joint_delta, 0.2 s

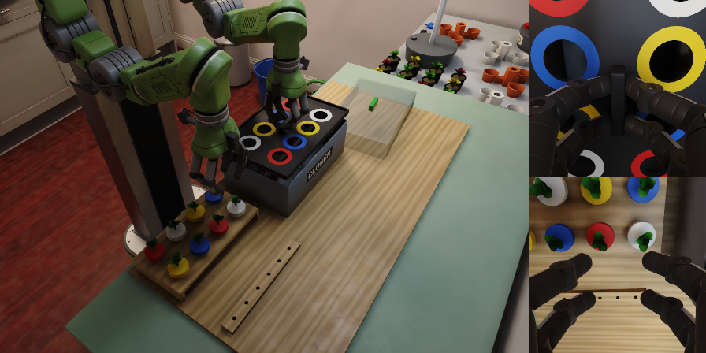R joints 5 -6 70 55 105 165 10, 515 -237 198, 0 0 -100, 1 100 0, 40, tips 18 -28 146, 18 28 146, -18 28 147, -18 -28 147. L joints -22 -2 66 50 120 149 -39, 504 21 172, 0 -1 -100, 100 -2 0, 5, tips 19 10 146, 18 -11 146, -18 -10 146, -18 11 146. Torso joints 811. Base. Camera 934 -642 774, -43 56 -71, 82 58 -3

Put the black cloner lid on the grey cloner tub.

R500499501501500500500501t500499500i500501500m500501500r500500500 L502491488529519482510495t500474486i500536477m500536476r500464477 B500500500
